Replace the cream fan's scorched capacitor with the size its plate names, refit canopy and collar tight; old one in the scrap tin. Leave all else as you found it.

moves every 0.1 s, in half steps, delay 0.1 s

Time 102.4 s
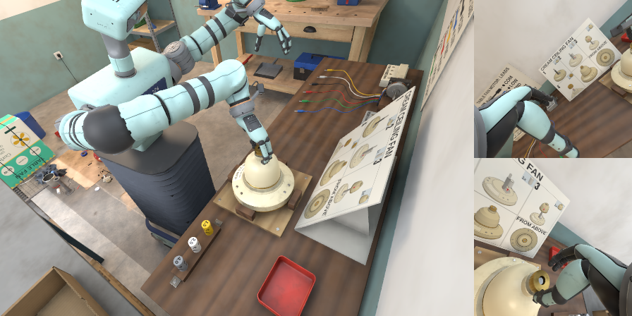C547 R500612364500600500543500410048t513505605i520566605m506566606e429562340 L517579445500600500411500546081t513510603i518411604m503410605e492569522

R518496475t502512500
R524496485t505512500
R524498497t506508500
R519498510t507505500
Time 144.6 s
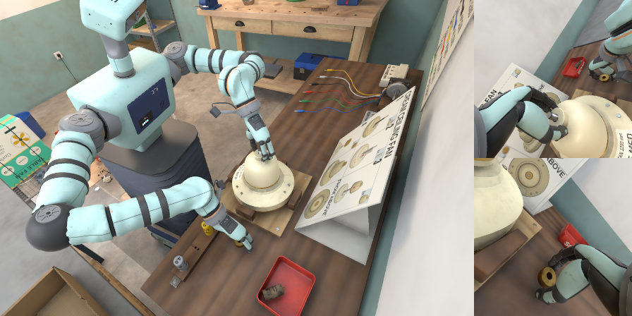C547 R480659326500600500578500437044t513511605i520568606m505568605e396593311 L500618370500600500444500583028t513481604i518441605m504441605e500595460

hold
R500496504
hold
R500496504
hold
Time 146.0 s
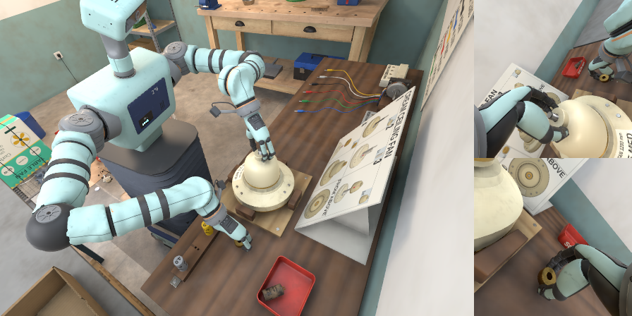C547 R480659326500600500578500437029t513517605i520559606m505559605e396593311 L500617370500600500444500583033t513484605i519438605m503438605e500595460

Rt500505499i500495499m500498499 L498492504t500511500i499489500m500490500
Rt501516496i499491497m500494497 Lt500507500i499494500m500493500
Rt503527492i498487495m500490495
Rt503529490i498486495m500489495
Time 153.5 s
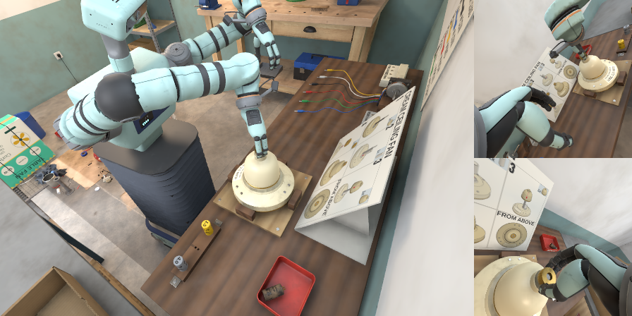C547 R500612369500600500510500400025t512519604i521556605m505556605e434554355 L512586440500600500444500583056t513495605i518427605m503426605e495581522

R500500487t500499500i500502500m500502500
R509500482500496500500t500500499i500503500m500503500
R518500480500490500500t501499499i500506500m500506500
R517500477498488499500t503500500i500508500m500507501
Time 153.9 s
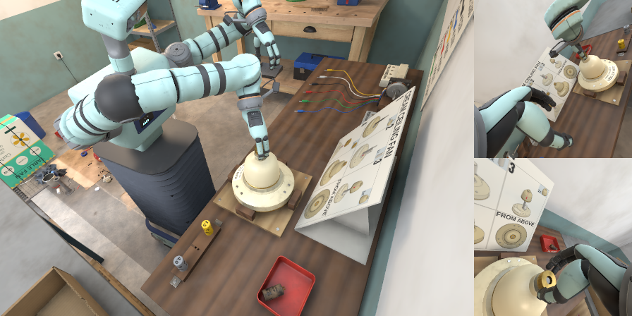C547 R501613367500600501511501401035t509511604i521558605m506558605e434555354 L512586440500600500444500583056t513495605i518427605m503426605e495581522

R514498474498488499500t504505500m500506500
R507498470501488498500t503509500
R499500468501488498500t501513500
R488500471500488500500t497515500i499500500m500501500
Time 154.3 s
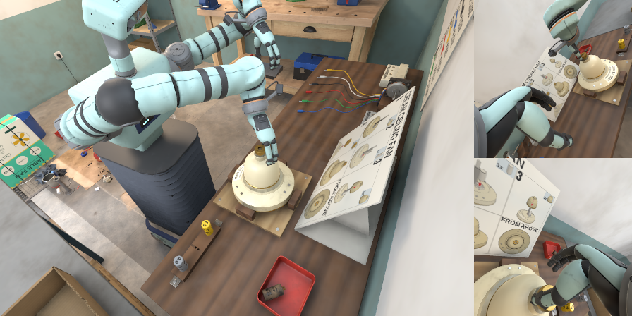C547 R505613363500600500520501402050t517503604i521565605m506565605e434556352 L512587440500600500444500583056t513495605i518427605m503426605e495581522

R480498478500486500500t493515500
R475496491500486500500t492510500
R474496502500486500500t490504499
R479498514500486500500t493499500
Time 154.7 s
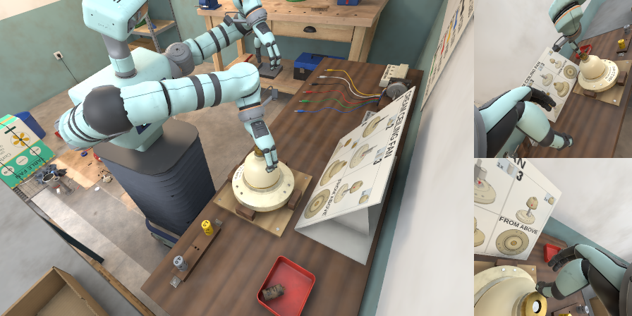C547 R503613359500600501529501404032t516521604i520566605m506566605e430555347 L512586439500600500444500583056t513495605i518427605m503426605e495580522

R483500523500488500500t494494500
R491498525500488500500t497492501
R499498527500488500500t500489501
R507498524500488500500t503489501
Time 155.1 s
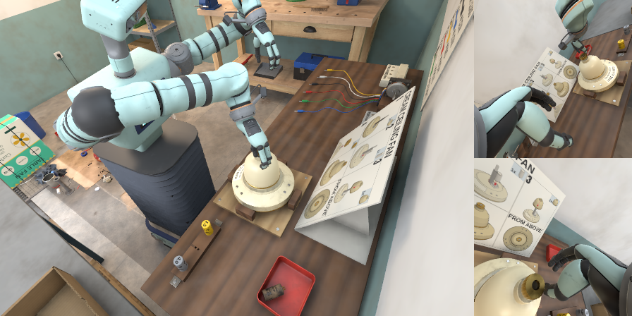C547 R499613362500600501538500407031t507523603i520566605m506566605e428554345 L512586439500600500444500583056t513495605i518427605m503426605e495581522

R514498521500488500500t506490501
R522498514500488500500t509493501
R527498505500488500500t511497501e514518503
R525498495500488500500t511502501
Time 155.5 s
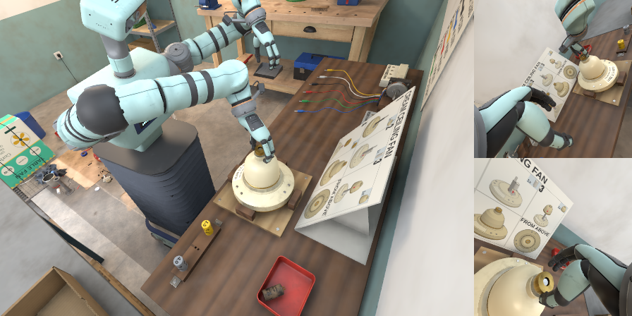C547 R502613367500600500547501412045t506508604i520566605m506566605e430555347 L511586440500600500444500583056t513495605i518427605m503426605e495581522

R521498486499488497500t509506501
R514498478499488497500t505509500
R508498472501488498500t502510500
R499498472500488500500t498511500
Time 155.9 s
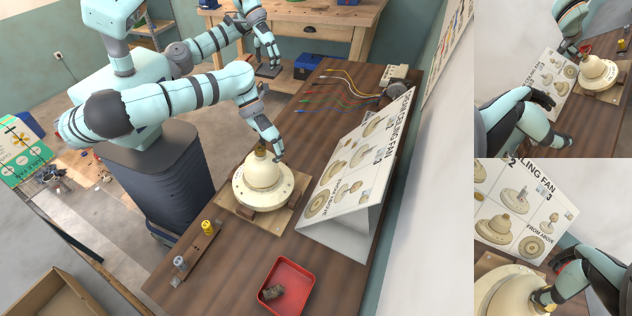C547 R507613365500600500555500416048t519505605i520566605m506566605e430557345 L512586440500600500444500583056t513495605i518427605m503426605e495580522

R491498475500488500500t496510500
R483500482501488498500t491508500
R475500491501488498500t489503500
R471500503500486500500t487498500
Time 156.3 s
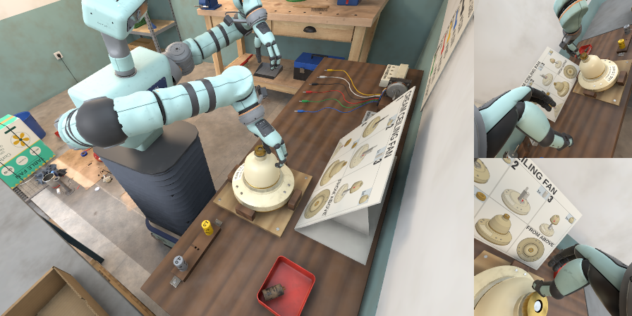C547 R507613361500600500562500421034t523519604i520566605m506566605e427558341 L512587440500600500444500583056t513495605i518427605m503426605e495580522

R472500514499486502500t488492501
R479498523500486500500t492487501
R488498527500486500500t497485501
R497498528500488500500t501486501
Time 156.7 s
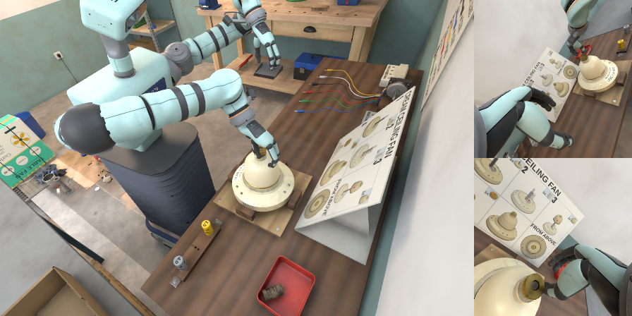C547 R502613362500600501569500428031t507522603i520566605m506566605e424557338 L512586439500600500444500583056t513495605i518427605m503426605e495580522

R506498526500488500500t504489501
R516498520500488500500t507493501
R520498513500488500500t507498500
R520498504500488500500t507503500
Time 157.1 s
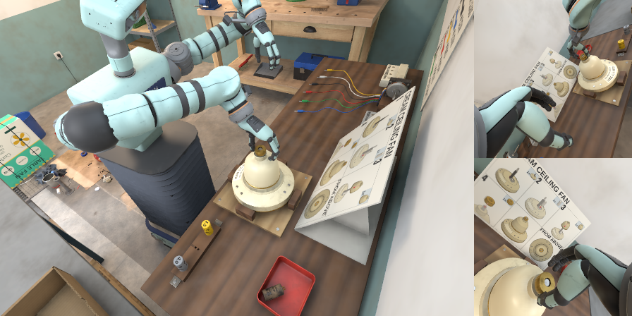C547 R503614368500600500576500435048t507505604i520566605m506566605e425558339 L512586440500600500444500583056t513495605i518427605m503426605e495580522

R521498495501488498500t505506500
R521498486501488498500t503509500
R517498477501488498500t501511500
R510498473498488499500t497513500
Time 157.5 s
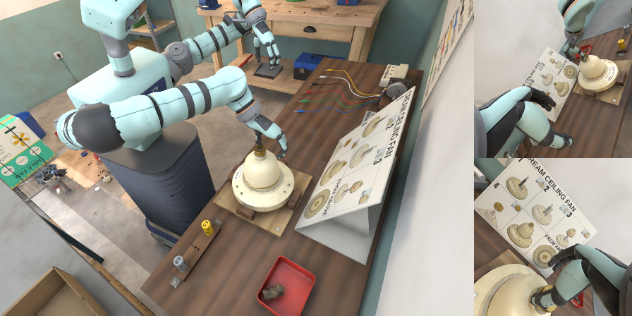C547 R508614368499600500582501442051t517502604i520566605m506566605e427560339 L512586440500600500444500583056t513495605i518427605m503426605e495580522

R498498474498488499500t494512500
R487498477501488498500t493510500
R477498483501488498500t490505500
R472498494500488500500t490500500
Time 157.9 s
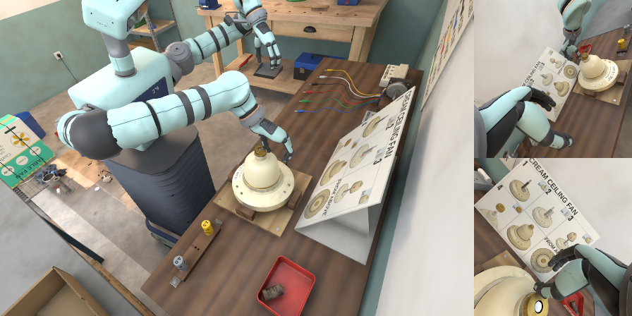C547 R510614364500600500586500450034t519519604i520566605m506566605e425561336 L512587440500600500444500583056t513495605i518427605m503426605e495580522

R468500505500486500500t490495500
R472500514500486500500t493491501
R478498520500488500500t498488501
R487498525500488500500t502488501
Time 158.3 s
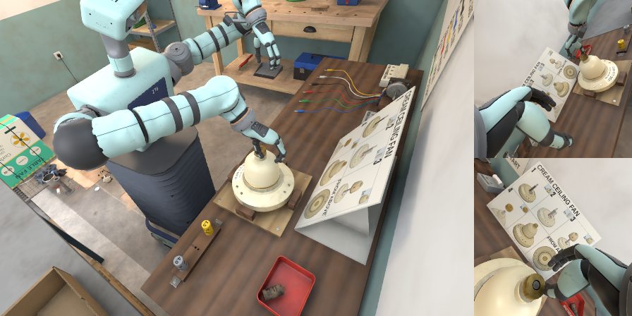C547 R505614364500600500591500458031t507522603i520566605m506566605e420561332 L512586439500600500444500583056t513495605i518427605m503426605e495580522

R495498527500488500500t505489501
R505498525500488500500t508493501
R513498523500488500500t510497501
R518500517502488501500t510501501
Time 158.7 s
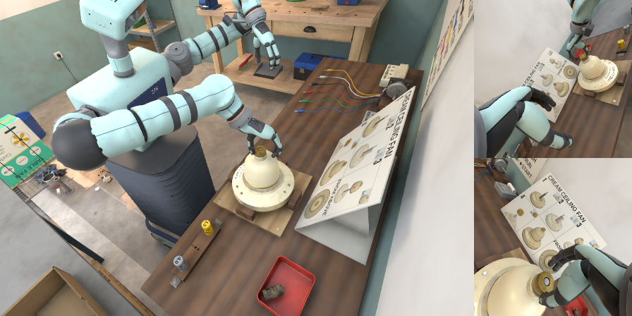C547 R504614368500600500594500467046t505507604i520566605m506566605e421561332 L511586439500600500444500583056t513495605i518427605m503426605e495580522

R523498508500488500500t509506501
R526498498500488500500t506509501
R524500488500488500500t503512500
R518500480501488498500t499513500
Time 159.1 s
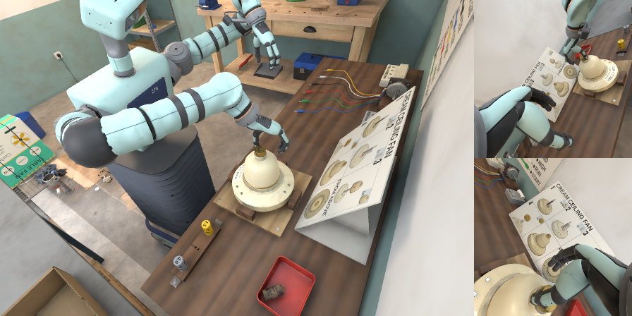C547 R508614371499600500597501476050t518503605i520566605m506566605e424563334 L512586440500600500444500583056t513495605i518427605m503426605e495580522

R508498477501488498500t496511499
R494498477501488498500t494508500
R484498480501486498500t492503500
R474500486500486500500t491499500
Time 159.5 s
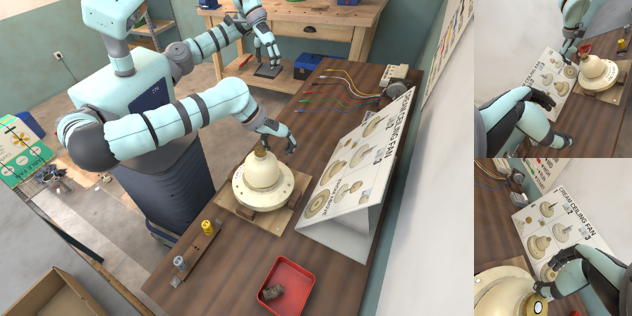C547 R511614368500600500599500485034t521519604i520566605m506566605e423565332 L512587440500600500444500583056t513495605i518427605m503426605e495580522

R468500492500488500500t490493500
R467500503500488500500t492488501
R468500513500486500500t496483502
R475500521500488500500t500482502
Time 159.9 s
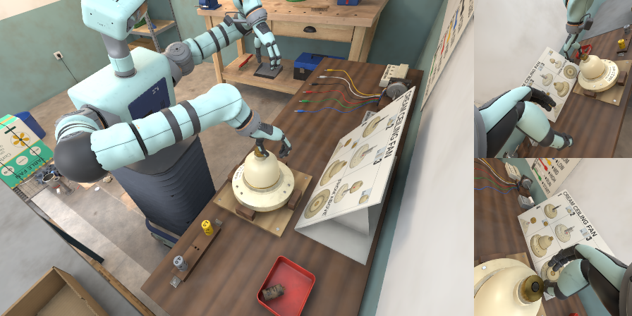C547 R507614366500600500600500494027t508526602i520566605m506566605e419565328 L512586439500600500444500583056t513495605i518427605m503426605e495580522

R482498525500490500500t505484502
R483498518500492500500t508490501
R481498506t508496501
R482498499t504503500
